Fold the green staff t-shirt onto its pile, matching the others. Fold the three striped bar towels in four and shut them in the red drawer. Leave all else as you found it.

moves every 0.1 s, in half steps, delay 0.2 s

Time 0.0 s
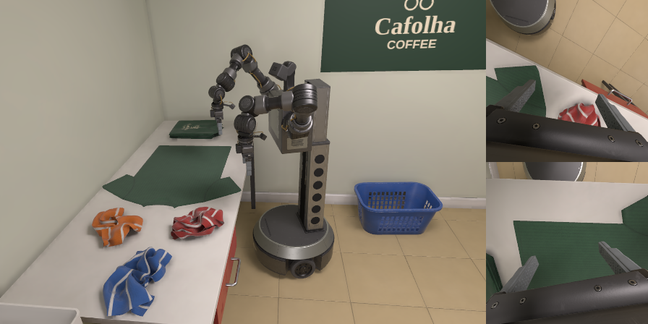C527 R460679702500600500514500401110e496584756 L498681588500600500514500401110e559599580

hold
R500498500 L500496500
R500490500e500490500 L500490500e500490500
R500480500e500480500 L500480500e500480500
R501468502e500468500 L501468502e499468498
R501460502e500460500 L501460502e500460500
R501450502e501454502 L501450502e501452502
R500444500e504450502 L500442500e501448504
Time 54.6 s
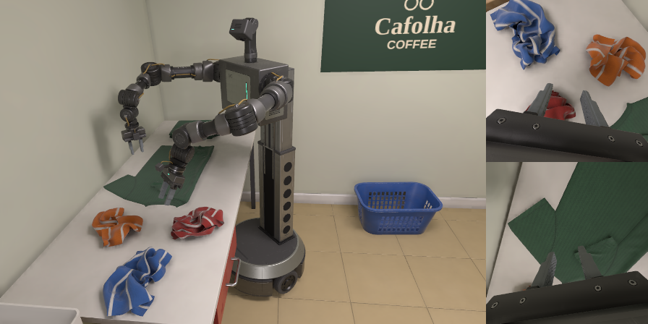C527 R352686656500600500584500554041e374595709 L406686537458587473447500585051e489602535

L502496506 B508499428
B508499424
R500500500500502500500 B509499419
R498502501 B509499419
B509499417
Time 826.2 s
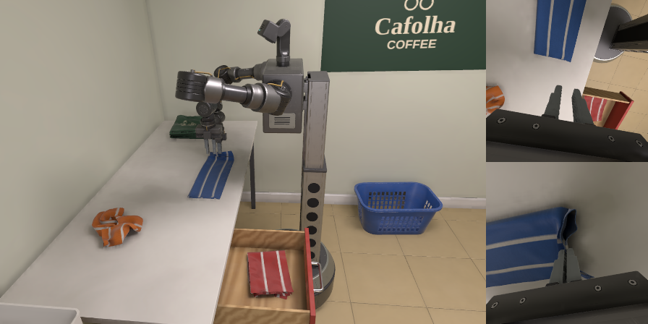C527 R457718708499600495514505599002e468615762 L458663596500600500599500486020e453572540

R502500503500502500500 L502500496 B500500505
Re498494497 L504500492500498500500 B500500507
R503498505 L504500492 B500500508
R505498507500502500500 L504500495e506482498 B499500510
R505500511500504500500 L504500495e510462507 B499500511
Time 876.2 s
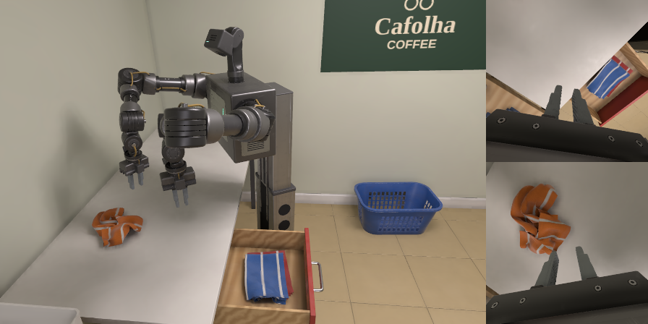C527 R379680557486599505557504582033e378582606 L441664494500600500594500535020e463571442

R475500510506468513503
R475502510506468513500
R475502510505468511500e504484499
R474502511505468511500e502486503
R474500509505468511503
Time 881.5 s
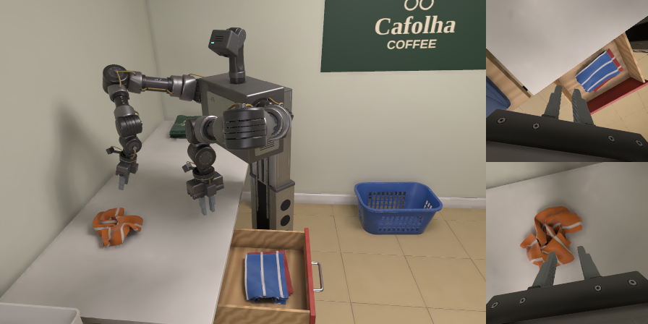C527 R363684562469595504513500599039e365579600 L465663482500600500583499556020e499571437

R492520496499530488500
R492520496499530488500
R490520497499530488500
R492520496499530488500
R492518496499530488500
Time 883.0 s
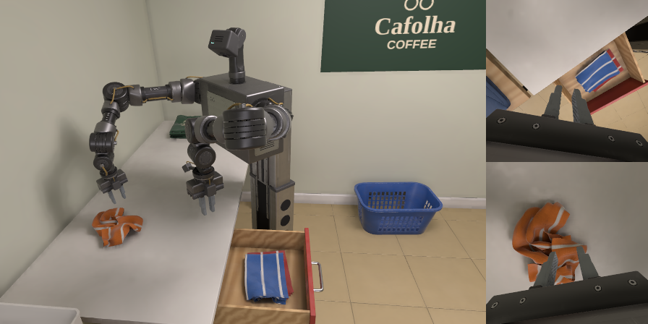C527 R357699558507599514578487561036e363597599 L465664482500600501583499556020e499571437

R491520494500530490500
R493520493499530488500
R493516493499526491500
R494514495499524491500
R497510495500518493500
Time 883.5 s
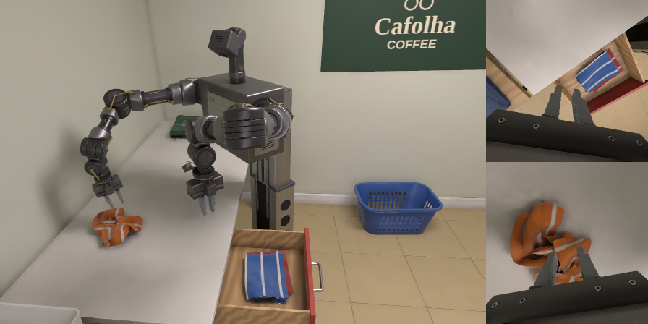C527 R355704556518598510589480542036e363604598 L465664482500600500583499556020e499571437

R498508497499512496500
R498504497
R499502498500502500500
hold
hold
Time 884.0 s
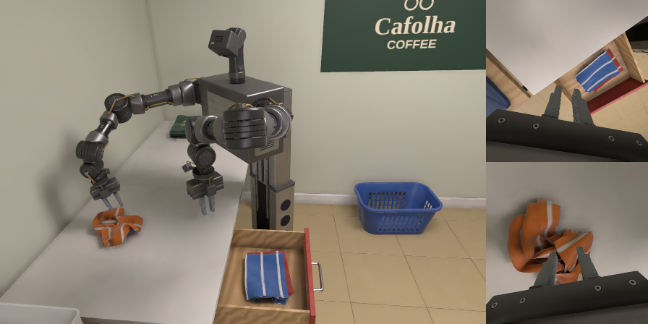C527 R354706555523597508592476531036e363607597 L465664482500600500583499556020e499571437

hold
R500512500
R500524500
R500538500500502500500
R500544500
R500546500
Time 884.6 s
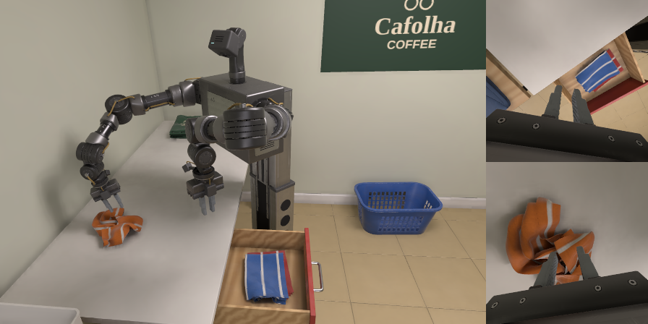C527 R354709555523597508592476531036e364610596 L465663482500600500583499556020e499571437

R500542500
R500532500
R500524500
R500514500500500500497
R500508500500500500493
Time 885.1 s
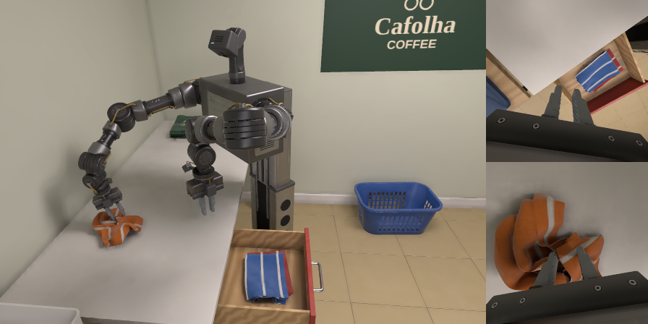C527 R354719555523597508592476530036e366617594 L465663482500600500583499556020e499571437

R503504500
R504502502500500500495
R507502503
R507502503500500500495
R506502501
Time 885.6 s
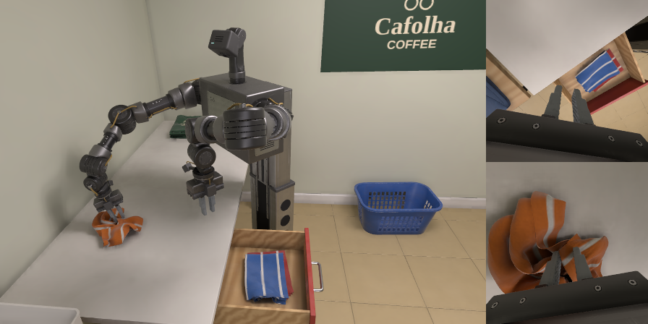C527 R355721555523597508592476530024e366618594 L465664482500600501583499556020e499571437

R504500502500500500495
R506500501
R507500503500500500496
R507502503
R505502504500500500497
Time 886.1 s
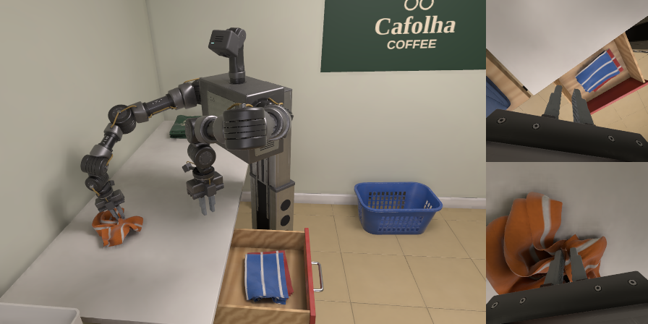C527 R356721555523597508592476530009e366618595 L465664482500600501583499556020e499571437

R505502504
R506500501500500500495
R506500501
R506500501
hold
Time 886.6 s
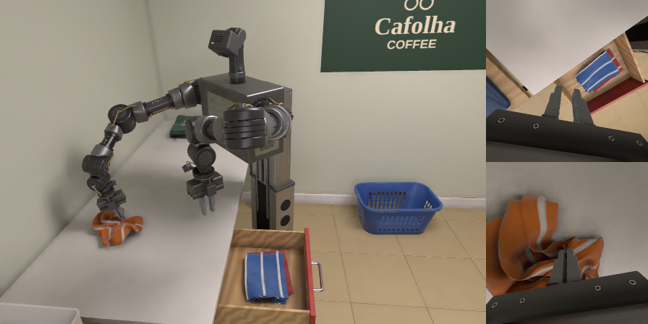C527 R357721556523597508592476530003e365618596 L465663482500600500583499556020e499571437

hold
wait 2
R501492502498500501500
R504482502498500504500e490476514
R504470502499500506500
R507464503497500507500
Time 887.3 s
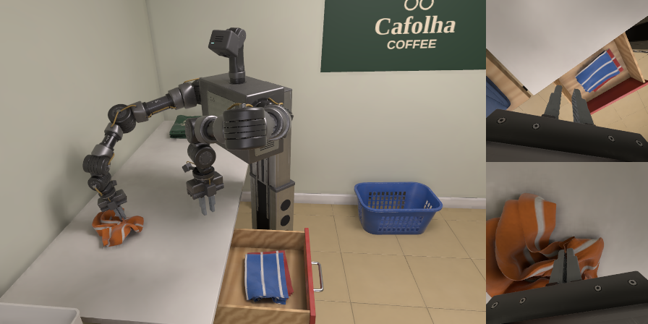C527 R358721556522597507592476531003e364616598 L465664482500600501583499556020e499571437

R507460503497500507500
R510456503497500507500
R507458503497500507500
R507464503497500507500
R504472502
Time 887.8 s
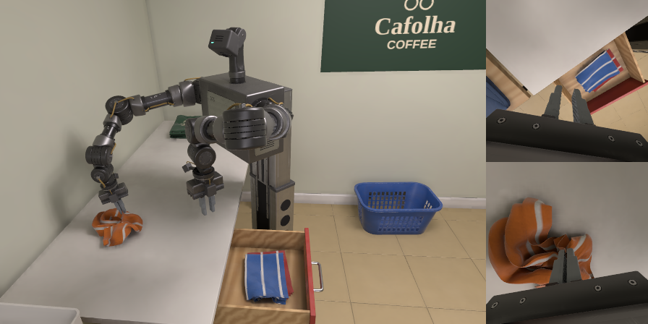C527 R360711557516599505593483531003e361608604 L465664482500600501583499556020e499571437

R504480502500500503500
hold
hold
hold
hold
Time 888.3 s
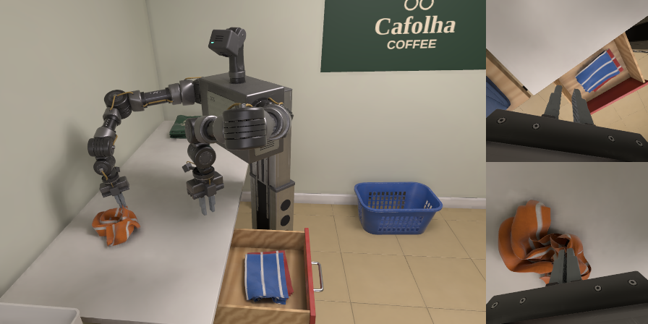C527 R361706557513599504594486531003e360605606 L465664482500600501583499556020e499571437

hold
hold
hold
hold
hold
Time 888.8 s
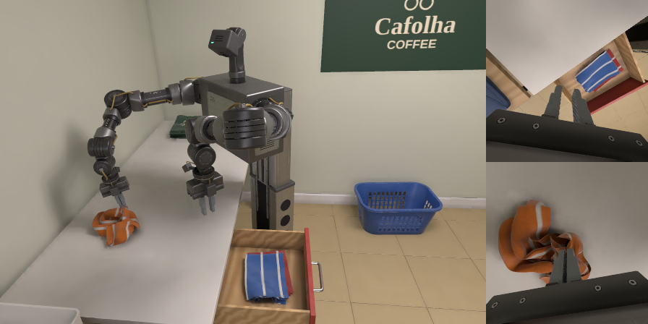C527 R361706557513599504594486531003e361605606 L465663482500600500583499556020e499571437

R503484500500498503500
R506464498498498504500
R509442499498498504500
R512430499499498506500
R515420497499498508500
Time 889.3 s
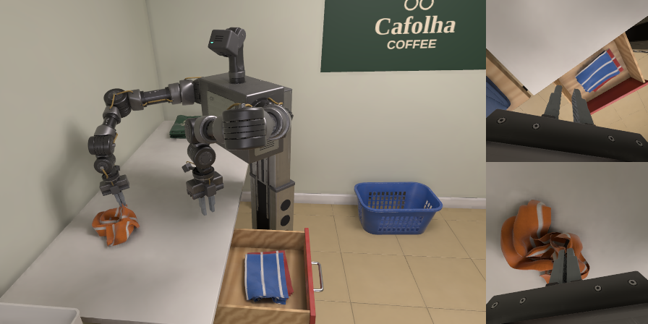C527 R361701557511599503594488532003e360601608 L465664482500600501583499556020e499571437

R518414494497496510500e500436514
R519412496497496510500e504434512
R521412495496496508500e506432513
R522412497497496507500e513424505
R524414495497496507500e517420503
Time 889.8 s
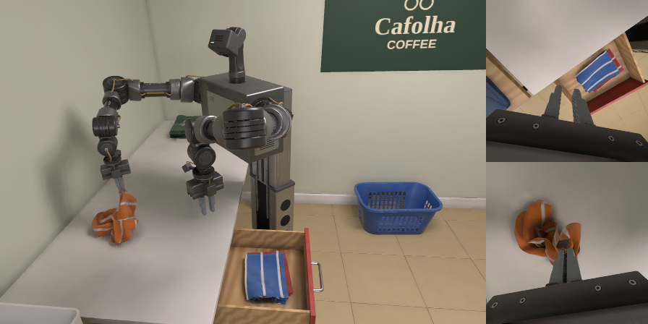C527 R366679556503600501593497536003e360586611 L465664482500600501583499556020e499571437

R525414494499496506500e518428502
R529414492500496503500e520434500
R531416492502494499500e528426497
R533414491502494499500e532422497
R536416489500494500500e532430497
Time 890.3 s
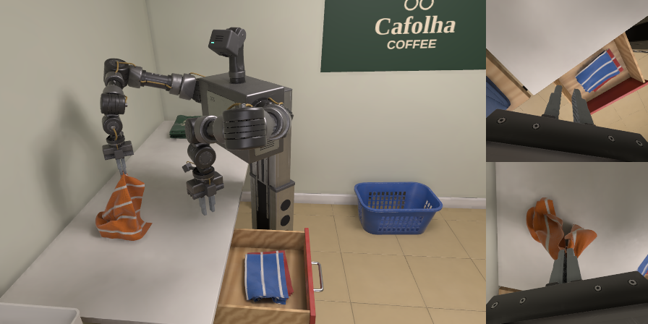C527 R372659555499600499592501539003e365567612 L465664482500600501583499556020e499571437

R537414486500494500500e530438498
R537418486500494500500e539432497
R538418485500494500500e545428497
R541418485500494500500e544436496
R541418485500494500500e539446497
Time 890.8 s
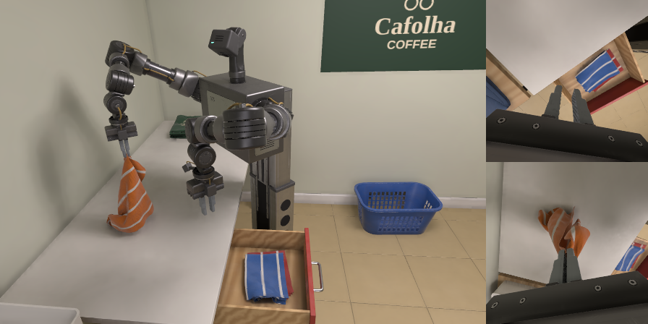C527 R381638552499600500590501543003e375549611 L465664482500600501583499556020e499571437

R538420485500494500500e539452497
R538420485500494497500e551444496
R540420484500494497500e559438497
R542420483500494500500e560442494
R543422481500492500500e556452492
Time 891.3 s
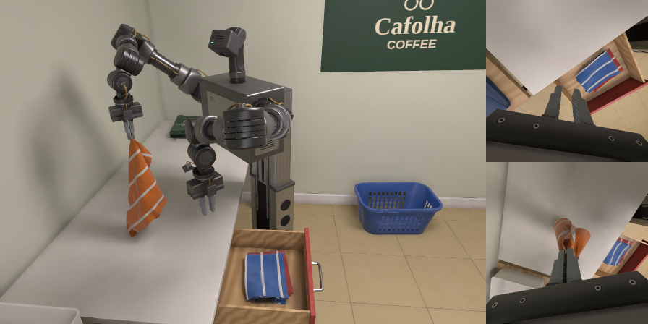C527 R391618548500600500588500548003e387535610 L465664482500600500583499556020e499571437

R545422480500492500500
R544424479500494500500
R544426479500494500500e566456490
R540432481500494500500e573456492
R537440483500494500500e566464492
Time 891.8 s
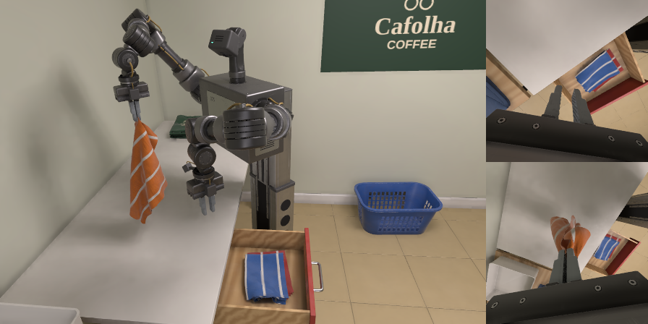C527 R401598543500600500585500553003e402524608 L465664482500600500583499556020e499571437

R530454486500496500500
R520468490500496500500
R507484495
hold
R498500501
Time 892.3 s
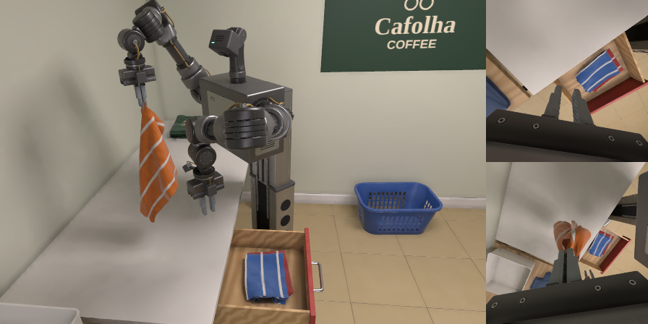C527 R409586539500600500583500556003e413518606 L465663482500600500583499556020e499571437

hold
hold
hold
hold
hold
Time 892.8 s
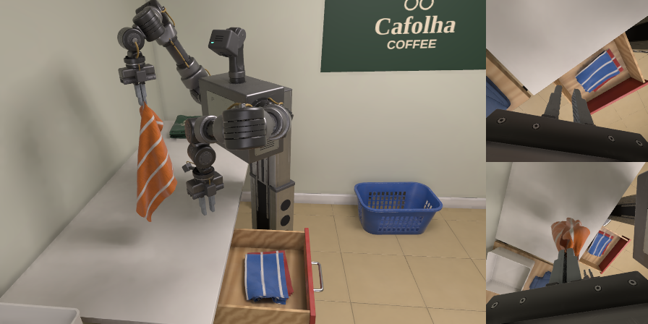C527 R409586539500600500583500556003e413518606 L465663482500600500583499556020e499571437

hold
hold
hold
hold
hold
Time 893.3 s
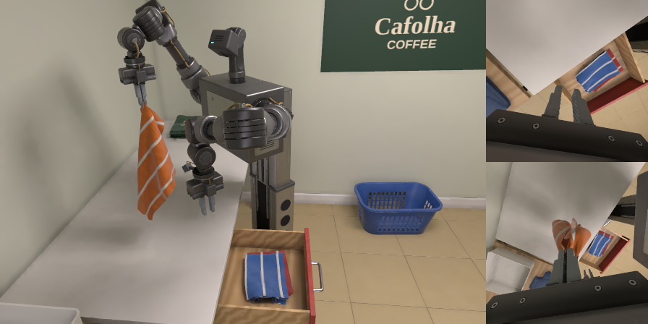C527 R409586539500600500583500556003e413518606 L465664482500600501583499556020e499571437

hold
hold
hold
hold
hold
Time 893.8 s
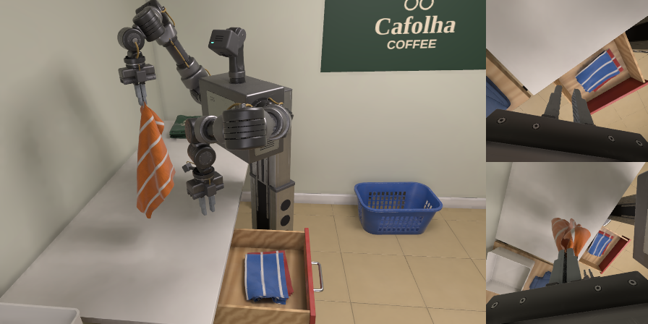C527 R409586539500600500583500556003e413518606 L465664482500600501583499556020e499571437

hold
hold
hold
hold
hold
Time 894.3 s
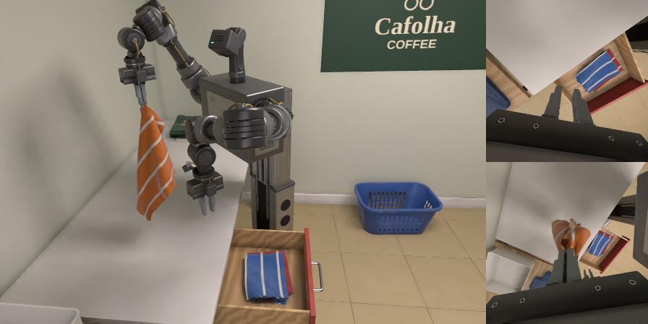C527 R409586539500600500583500556003e413518606 L465664482500600501583499556020e499571437

hold
hold
hold
hold
hold
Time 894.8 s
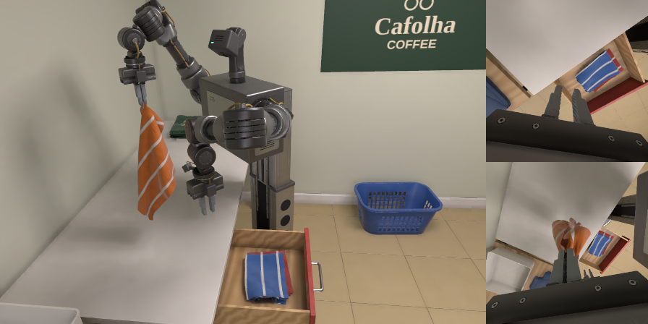C527 R409586539500600500583500556003e413518606 L465664482500600501583499556020e499571437

hold
hold
hold
hold
hold
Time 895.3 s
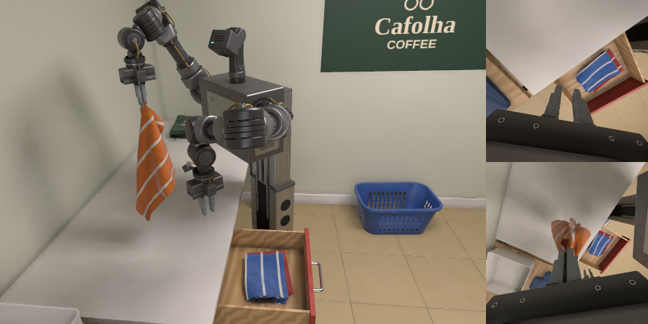C527 R409586539500600500583500556003e413518606 L465664482500600501583499556020e499571437

hold
hold
hold
hold
hold
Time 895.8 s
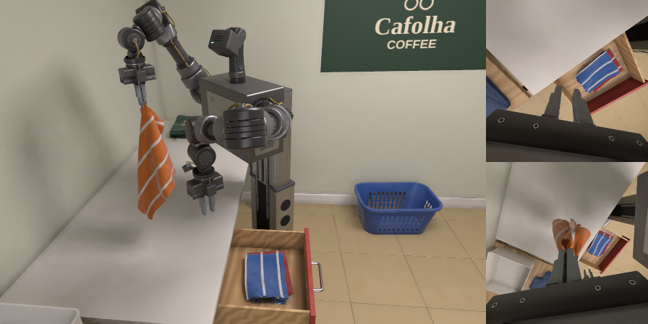C527 R409586539500600500583500556003e413518606 L465664482500600501583499556020e499571437

hold
hold
hold
B495500500
B484500498
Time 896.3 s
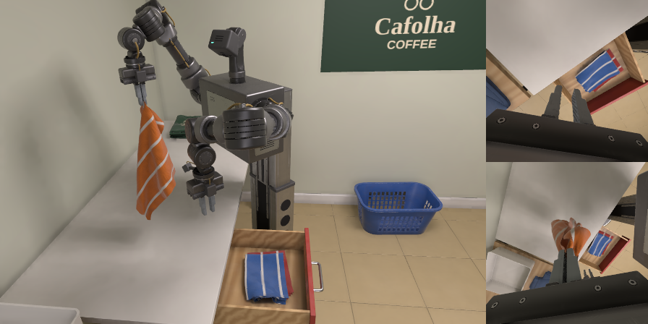C527 R409586539500600500583500556003e413518606 L465664482500600501583499556020e499571437

B470500497
B458500495
B448500494
B440500493
B435501493
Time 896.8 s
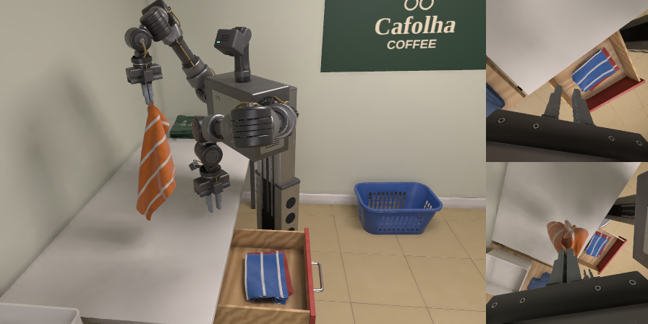C527 R419586547500600500583499555003e427518616 L475664489501600501583499556020e511571446

B434501492
B436501493
B442500496
B448500496
B459500496
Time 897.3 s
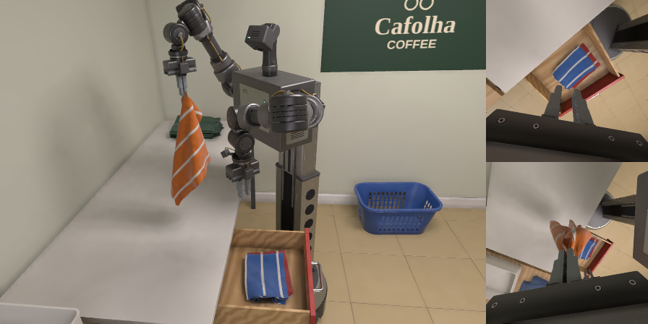C527 R446586568500600500585500553003e455518636 L500663509500600500585500553020e535571464

B472500496
B486500498
B494500495
B491500487
B481501474
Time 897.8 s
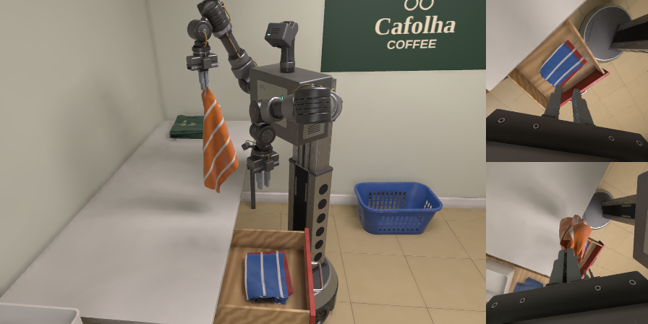C527 R460585578499600500585501552003e466518644 L513663518500600500585500552020e544571471

B470501461
R514492517 L509492513 B461502450
B454502441
B448503432
B443504426
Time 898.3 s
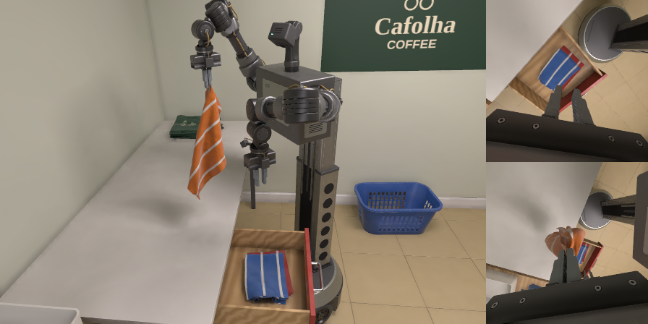C527 R466586596500600500591500541003e485518664 L512663530500600501591499541020e536571482

L498502497 B440504421
R504498499 B439505420
B439505421
B440504424
B444504429
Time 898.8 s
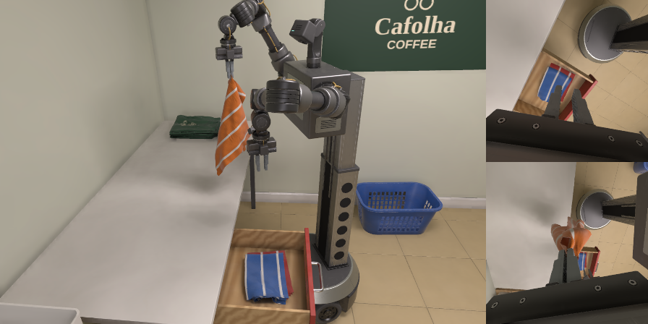C527 R490586634500600500599500515003e528518695 L516663558501600500599499514020e526571506

R498500494500502500500 B449504434
B455503441
R496502498 L498502497 B463502454
B471502464
L498502497 B480501475
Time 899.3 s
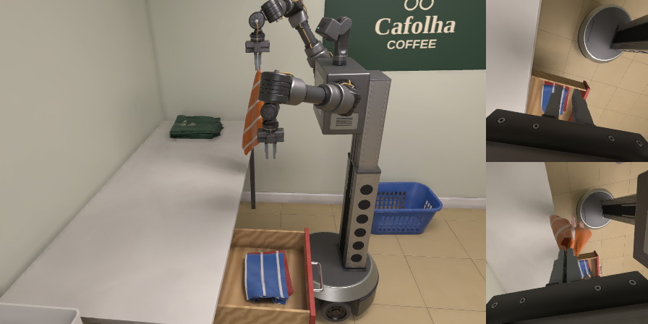C527 R521586661500600500599500490003e568518710 L527663581500600500600500490020e524571526

R495500496 B490501489
L495502496
hold
R494502499
R501500502500498500500
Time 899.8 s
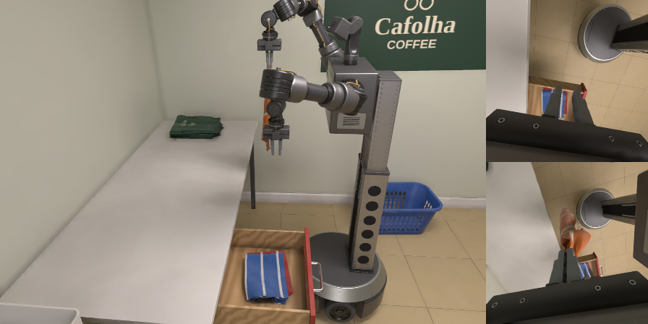C527 R529586665500600500599500484003e577518711 L531663585500600500599500485020e525571529

hold
hold
L502500499
R496500498
hold
